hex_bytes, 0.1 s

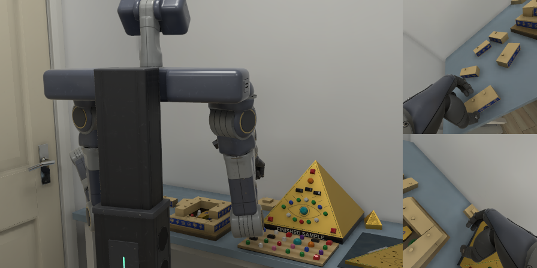R 155 492 1635, 0 100 0, 31 0 95, 42, tips 15 18 124, 24 75 125, 6 75 125, -10 41 66, -22 39 59. L -353 577 1726, 0 100 0, -47 0 -88, 43, tips 15 -18 124, 23 -76 126, 7 -76 126, -10 -40 66, -22 -39 60. Base. Camera 1423, 0 18 98, 100 2 0

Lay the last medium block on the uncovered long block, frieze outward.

8008008008008008008FA8008008008008008008008008008008008008008008008088078518008008008B7800800800800800800800800800800800800800800800800800800
